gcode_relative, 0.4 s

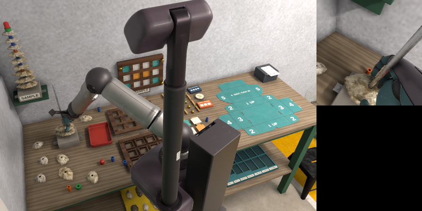R 709 180 97, 8 26 -96, 96 -29 0, 34, tips 15 13 111, 16 79 112, 6 45 62, -10 44 56, -22 42 51. Base. Camera -425 540 1152, 57 -52 -64, -67 -74 1

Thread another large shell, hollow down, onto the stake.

G91 G1 X0.0 Y0.0 Z0.0 A0.0 B0.0 C0.0 S56.8
M100 (thumb) -0.3 -32.4 16.1
M100 (index) -2.7 38.6 13.6
M100 (middle) 0.0 -1.3 8.0
M100 (ring) 0.1 -2.4 6.3
M100 (little) 0.6 -1.5 3.4
